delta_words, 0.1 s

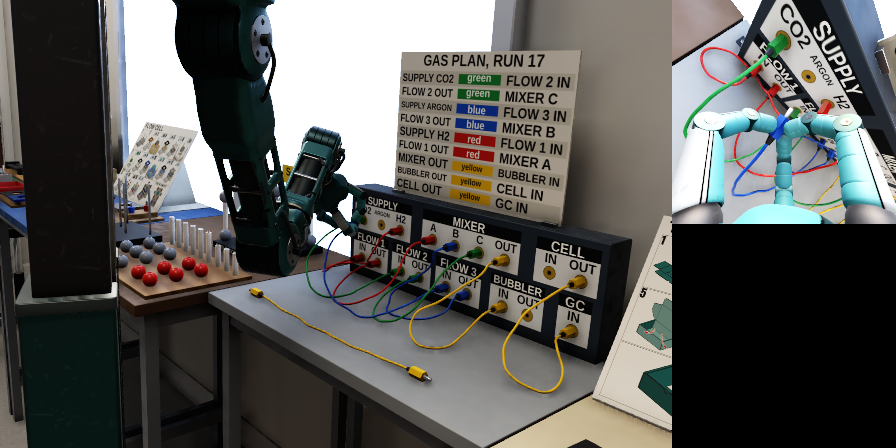R 51 312 1357, 56 72 42, 77 -26 -58, 11, tips 0 -18 137, 8 5 134, -13 7 137. Base. Camera 456, 1 22 98, 100 -3 0

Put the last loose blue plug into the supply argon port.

R right 25 down 9 away 27 tipaway 1 cw 4 close 11t500506496i498499499m508497494 B500500500
